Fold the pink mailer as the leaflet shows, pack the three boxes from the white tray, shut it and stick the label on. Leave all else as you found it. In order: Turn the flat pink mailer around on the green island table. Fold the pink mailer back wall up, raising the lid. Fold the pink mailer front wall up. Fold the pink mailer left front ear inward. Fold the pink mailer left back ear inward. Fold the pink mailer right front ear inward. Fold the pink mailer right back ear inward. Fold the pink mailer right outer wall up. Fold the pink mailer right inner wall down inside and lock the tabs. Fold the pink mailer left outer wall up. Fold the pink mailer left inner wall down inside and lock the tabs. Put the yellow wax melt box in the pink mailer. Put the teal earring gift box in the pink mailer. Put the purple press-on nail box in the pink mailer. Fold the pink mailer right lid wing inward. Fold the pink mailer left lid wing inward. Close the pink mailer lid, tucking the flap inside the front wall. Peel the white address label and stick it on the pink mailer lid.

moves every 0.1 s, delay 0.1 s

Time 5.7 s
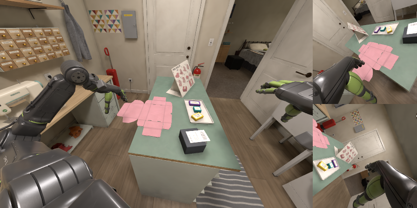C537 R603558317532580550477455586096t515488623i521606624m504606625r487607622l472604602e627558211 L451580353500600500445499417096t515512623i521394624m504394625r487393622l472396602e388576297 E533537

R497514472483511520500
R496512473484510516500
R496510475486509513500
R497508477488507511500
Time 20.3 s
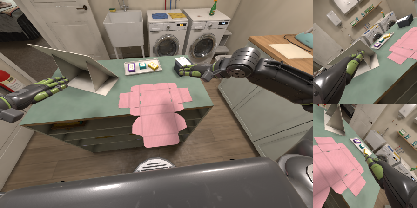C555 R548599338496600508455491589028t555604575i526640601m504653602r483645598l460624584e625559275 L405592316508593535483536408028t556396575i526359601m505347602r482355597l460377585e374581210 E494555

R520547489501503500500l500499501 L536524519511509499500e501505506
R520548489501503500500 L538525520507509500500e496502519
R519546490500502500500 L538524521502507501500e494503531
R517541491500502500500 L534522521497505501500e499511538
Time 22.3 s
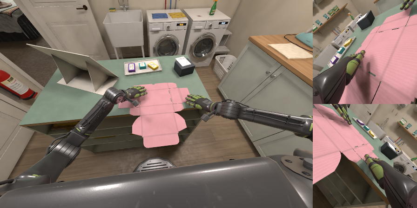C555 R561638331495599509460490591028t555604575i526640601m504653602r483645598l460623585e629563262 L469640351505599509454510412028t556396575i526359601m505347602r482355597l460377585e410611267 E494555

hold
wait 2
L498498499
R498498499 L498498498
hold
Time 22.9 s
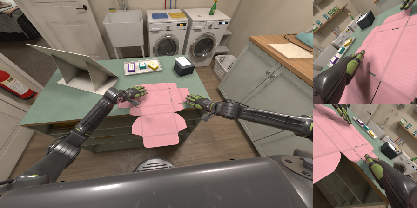C555 R561638331495599509460490591028t555604575i526640601m504653602r483645598l460623585e629563262 L469639351505599509454511412028t556396575i526359601m505347602r482355597l460377585e409611267 E494555

hold
hold
R499500499 L499501499
R499502498 L499503499
R499505497 L498507499
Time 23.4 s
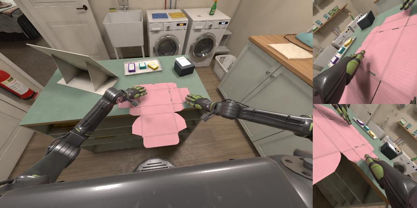C555 R561638331495599509460489591028t555604575i526640601m504653602r483645598l460623585e629564262 L469640351505599509455511412028t556396575i526359601m505347602r482355597l460377585e409611267 E494555

R498507496 L498509499
R498508496 L499508499
R498508497 L499505499
R499506497
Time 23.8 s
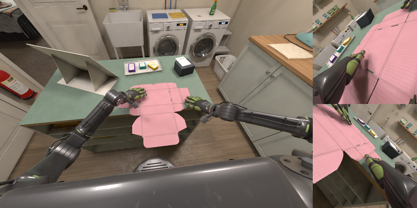C555 R560642330495599509460490591028t555604575i526640601m504653602r483645598l460623585e628565263 L469643351505599510455511412029t556396575i526359600m505346602r482355597l460377585e410612266 E494555

R500503498 L499501499500499500500m500500501
R500501499 Li501497496
Ri501503496 Lm499501501
R499500499500500499500i501503495 Li501497495m499503503
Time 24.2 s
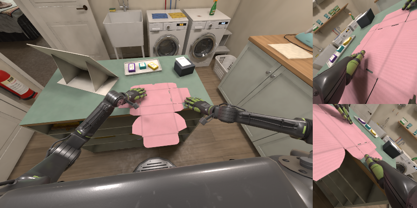C555 R560643330495599510460489591029t555604575i526641600m505654601r483645598l460623585e628566263 L469644351505599510455512411029t556396575i527358599m505345601r482355597l460377585e410612265 E494555

Rm500499501 Li500497495m499504504
Ri500503495 Li500499498m499505504
Ri500503495m500499502 Lm499500499
R499500499i500503494 L498502498m499499497
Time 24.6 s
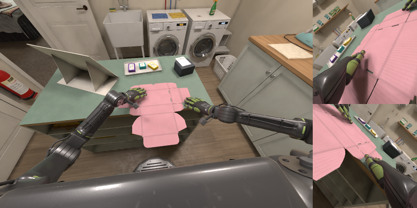C555 R560644330496599510460489591030t555604575i527642599m505654601r483645598l460623585e628566263 L469643352506599511455512411028t556396575i526359600m504348604r482355597l460377585e410612265 E494555

R499501499i500501497m499498503 L498503498i500499499m499499497
R499502499i500500499 Li500499499m499499497
R499501500i500498502m499496504 L499503499i500498497m499500497
R498502504i501502498m500496504 L497503501i500497496
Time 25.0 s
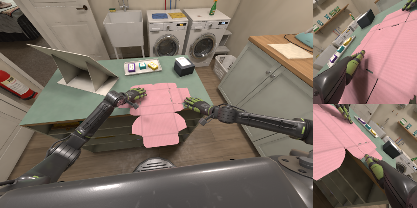C555 R560644330495599511460488591029t555604575i526641600m504654601r483645598l460623585e628566263 L469644352506599511455512411029t556396575i527358600m504346601r482355597l460377585e410612265 E494555

R497502510m500497503 L496503504i500498498m499503500
R494503518m500498502 L493503507499498501500i500498497m499499497
R491502526498501499500i500503496 L491502508499497501500i500498497m500501500
R488502533i500502497 L487502507499497500500i500499497m500501501
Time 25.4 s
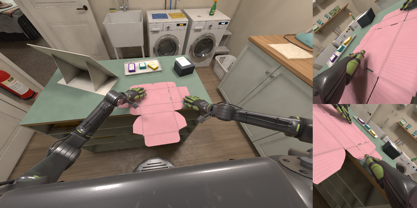C555 R559644336495599511460488591031t555604575i527644597m504655600r483645598l460623585e625570268 L467645354505599511456512411031t556396575i527356597m504346598r482355597l460377585e410612266 E494555

R486502538499501500500 L485502504499497500500i500500499m500501503
R483502539m501496504 L483502497i500501501
R480502537i500500499m501496505 L482502490498498500500i500501502m500502504
R477502535498499499500m502495505 L482502482498498500500m501504505r500501502
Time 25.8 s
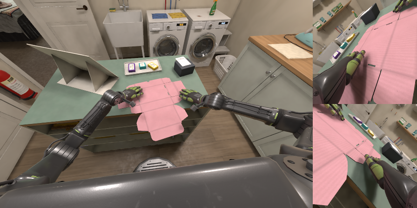C555 R553645352495599512462487592030t555604575i527643597m503655600r482645597l460623585e618577279 L461645354505599511460512409032t556396575i527355595m503344597r483354596l460377585e406611263 E494555

R475502533498498498500r500499500 L484503475m501504506
R472502529498497498500m502495506 L485503467i500502502m502506508r500502503
R469503526498497499500m502495506 L487504462498501501500r500501501
R466503522498496499500m502496505 L490504459498502501500i500502502m503505506
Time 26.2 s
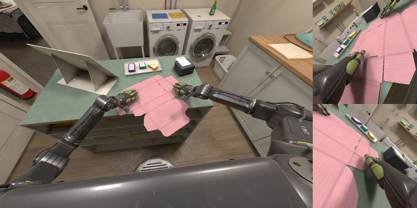C555 R541645368495599511459487590030t555604575i526642599m504654600r483644597l460623585e607581291 L454645342505599512461513409032t556396575i527356596m503344598r482354596l460377585e398611252 E494555

R463503518498495499500i502502497m502495506 L492504457498503501500i500502502m503506506
R461503514498494499500i502502496 L495504456497504501500i500502503m503506507r501502502
R459503511498494498500i502502496m503494507 L498504457497504501500m504506507
R458503508498494498500i502502495 L501504458497505501500m504507509r501503503
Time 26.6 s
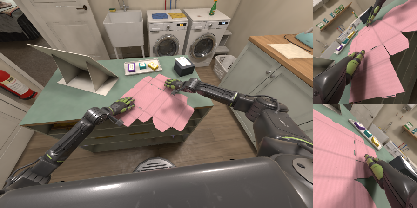C555 R528645376494599511454487588030t555604575i526643598m503655600r482644597l460623585e595584300 L451645327505599513459513410031t556396575i527356596m503344598r482354597l460377585e391608238 E494555

R458503506498494498500i502503494m503493507 L503504461497505501500i500503503m504506507
R461503503498494499500i502504493 L504504467496505501500m505507508
R467503501498495499500i499500500m504493508 L505505473496505501500m505508509
R476504500498496499500i499499503m504493508 L504505480496504501500m505508509r502502502
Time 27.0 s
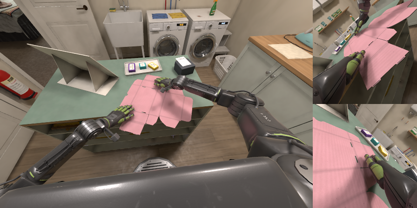C555 R510645380493599511447487584032t555604575i528646592m503654600r482645597l460623585e583585306 L452645312506599513453514413031t556396575i527357597m504344599r482356597l460377585e386604229 E494555

R484504499 L504504486496503501500m505509510
R492504498498498498500i500498503m503492508 L502504491i500502503
Rm503492509 Lm504510510r501501502
Ri500499501m503492509 L501505496
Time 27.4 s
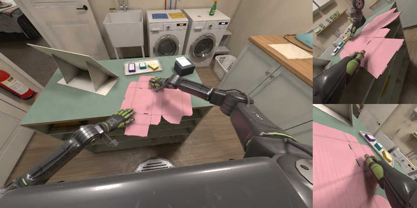C555 R506645380493599511446487583030t555604575i527644597m504654601r482645597l460623585e579586307 L453645309507599513452514414031t556396575i527357597m504345600r483356598l460377585e386603227 E494555

Rm503492509 Li500501502m504510511
R501503496m503492508 L501505497i500502502m504510511
R505501492m503493507 L504503503i500503503m504511511
R510498485m503492508 L507500512i500505505r500501501
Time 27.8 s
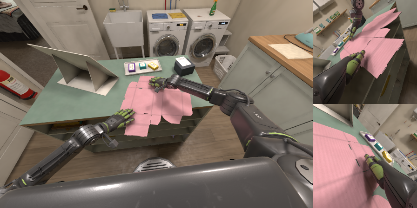C555 R506644379493599511445487583030t555604575i527643597m505654602r482645597l460623585e580586307 L454645310507599513452515414029t556396575i527359600m504347602r483356599l460377585e386604228 E494555

R519493476m502492508 L512498524i501499499m504510509
R526489469 L516495535495500503500i500497496r499499498
R530485465m500496504 L519491542i500496494m500507506
R531482463m499502498 L519488545496499502500i500497496m500505505
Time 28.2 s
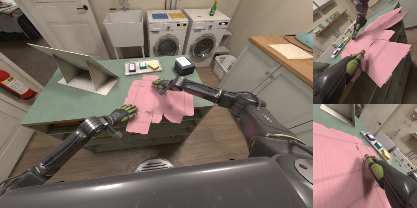C555 R514641369494599510445489583026t555604575i527643597m507646609r482645597l460623585e594584301 L459642321506599511451513413025t556396575i527360601m509353608r483356599l460377585e394610242 E494555

R531481461m498506494e540485477 L519486546m499502503r500499499
R530481461m498507493e539482475 L519484545m498501501
R528481462 L518484544499499500500m497492493
R526483465 L518485544i500497496m497491491
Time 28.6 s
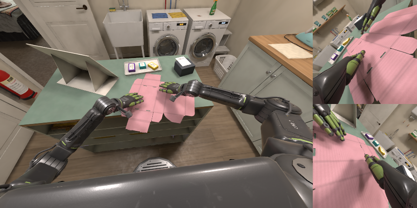C555 R527633352494599509445489583029t555604575i527643597m505652603r482645597l460623585e610578289 L467637340505600508452509413023t556396575i527360601m507357612r482355597l460377585e405611263 E494555

R520487473 L518485544500499500500
R513491482 L518485544m499496496
R506495491 L517486542500499501500
L515487538
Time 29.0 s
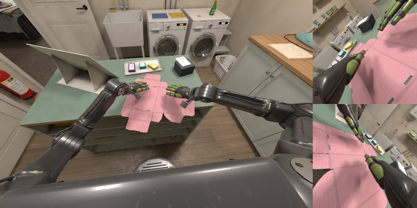C555 R534629342495599509445489583030t555604575i527643597m505653602r482645597l460623585e617574282 L476630362504600506453507412028t556396575i527360601m505346602r482355597l460377585e418605280 E494555

L511490529
L507493518
L502496508
hold
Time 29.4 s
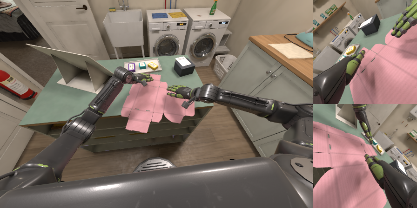C555 R534629342495599509445490583030t555604575i527643597m505653602r482645597l460623585e617573282 L479627371503600506453507412028t556396575i527360601m505346602r482355597l460377585e424600287 E494555

hold
hold
B501499500
B506494501
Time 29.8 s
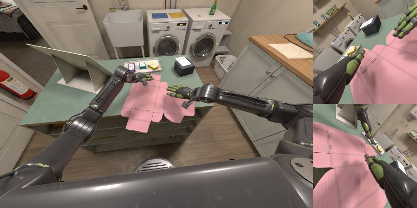C555 R534628342495599509445490583030t555604575i527643597m505653602r482645597l460623585e617573282 L479627372503600507453507412028t556396575i527360601m505346602r482355597l460377585e424601287 E494555

L500499499 B512487502
R501500501500500501500 B515483503
B510488502
hold
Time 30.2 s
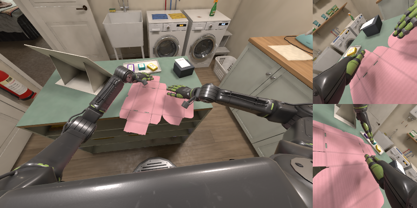C555 R534629342494599508445489583030t555604575i527643597m505653602r482645597l460623585e616573281 L479628371503600506454507412028t556396575i527360601m505346602r482355597l460377585e423600286 E494555

hold
hold
hold
hold
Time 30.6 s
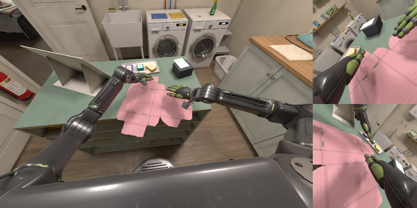C555 R534628342494599509445489583030t555604575i527643597m505653602r482645597l460623585e618574283 L479627372504600507454508412028t556396575i527360601m505346602r482355597l460377585e425601287 E494555

hold
hold
hold
hold
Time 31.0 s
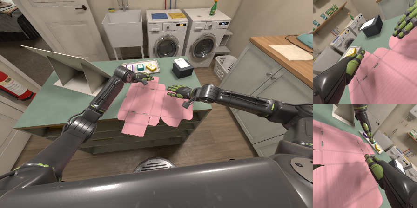C555 R534629342494599509445489583030t555604575i527643597m505653602r482645597l460623585e617573281 L479627371503600506453507412028t556396575i527360601m505346602r482355597l460377585e424601286 E494555

R504500492 L498505499501499499500
R512502485500501500500 L498513501502499499500
R522505476500502500500 L499521502502499499500
R528506467500503500500 L499523502502499499500
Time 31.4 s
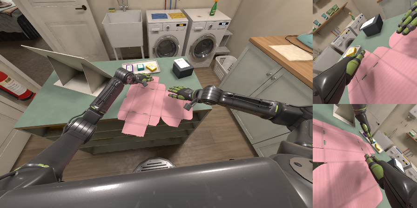C555 R538629338494599509446489583030t555604575i527643597m505653602r482645597l460623585e622571275 L479631372504600508454509411028t556396575i527360601m505346602r482355597l460377585e425603285 E494555

R532508462500503500500 L499520500
R532510462500503500500 L498512499
R525513468500503500500 L498506499
R517516477
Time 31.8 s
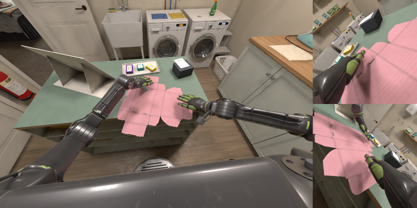C555 R553634321494599510450489586030t555604575i527643597m505653602r482645597l460623585e629562260 L479639373505599509455511411028t556396575i527360601m505346602r482355597l460377585e425605284 E494555

R509515488
R503512496
R499506498
R499501499
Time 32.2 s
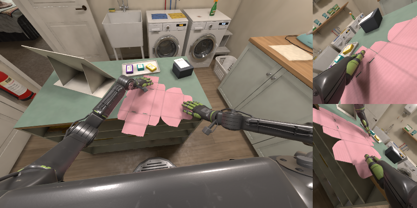C555 R555640318494599510450489586030t555604575i527643597m505653602r482645597l460623585e630562258 L479639373505599509455511411028t556396575i527360601m505346602r482355597l460377585e425605283 E494555

hold
L499499498
R500499499 L500499499
R502501499500501499500 L503499501
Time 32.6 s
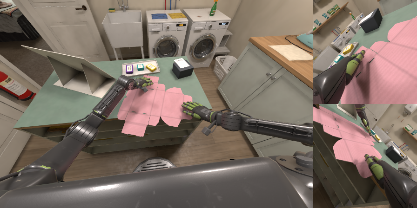C555 R555640318494599510450489586030t555604575i527643597m505653602r482645597l460623585e630562258 L479639373505599509455511411028t556396575i527360601m505346602r482355597l460377585e425605283 E494555

R505502498500502499500 L506500503
R507504498500503500500 L512501506500501500500
R508507497500503500500 L516502509500502500500
R505508498 L516503509
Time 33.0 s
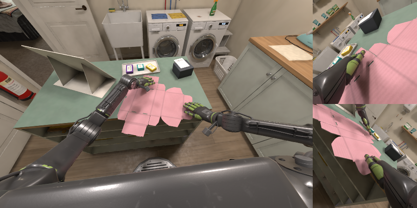C555 R558642317495599510453489588030t555604575i527643597m505653602r482645597l460623585e630562257 L484640376505599509454510412028t556396575i527360601m505346602r482355597l460377585e430603286 E494555

R502508499500501500500 L513504507501501500500
R499506499 L508506504
R499504498m499499501 L503507502
R499503499r500499502 L500506500
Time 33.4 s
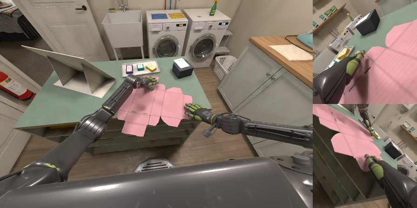C555 R559644318495599511454488588031t555604575i527644596m505656599r482645597l460623585e630563258 L488643379505599510453511412028t556396575i527360601m505346602r482355597l460377585e434602288 E494555

Rm499497503r500499502 L500505499i500497496m500503502
Rm499496504 L499504499i500497496m500503502
Rm499496505r500500501 Li500497496m500501501
Rm499497504 Li501497495m500501501
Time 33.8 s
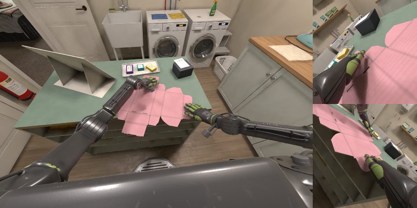C555 R559645318495599511454487588031t555604575i527644596m505655599r482645597l460623585e630563258 L488644379506599511453512413029t556396575i526358599m504346601r482355597l460377585e434603288 E494555

Rr501500500 Li501497495
Ri500499501m499495506r500499501 Li501497495
R500502502r500500499 L494502497i501498495
R499503506498501499500m499494506r500501499 L488503494i501498495
